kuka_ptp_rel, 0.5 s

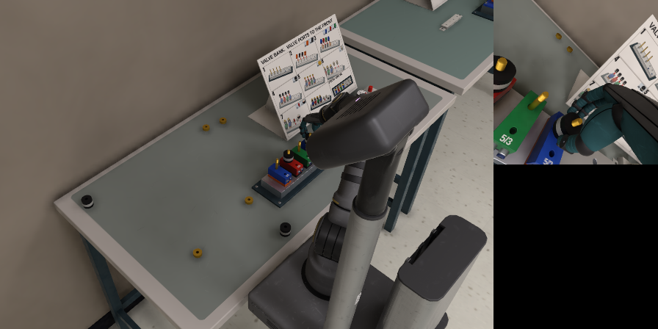R joints 72 34 22 96 30 31 -71, 420 -350 98, -1 1 -100, 99 -12 -1, 29, tips 12 18 104, 20 60 105, 5 60 105. Torso joints 585. Base. Camera -266 627 1173, 49 -50 -71, -71 -71 0

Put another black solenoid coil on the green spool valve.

PTP_REL {A1 -0.42, A2 -1.84, A3 -0.46, A4 -0.37, A5 -0.41, A6 1.82, A7 1.52}
GRIP(43.1)
SET_thumb({thumb_x 0.9, thumb_y -4.1, thumb_z 0.0})
SET_index({index_x -0.9, index_y 4.8, index_z 0.0})
SET_middle({middle_x 0.0, middle_y 4.7, middle_z 0.0})
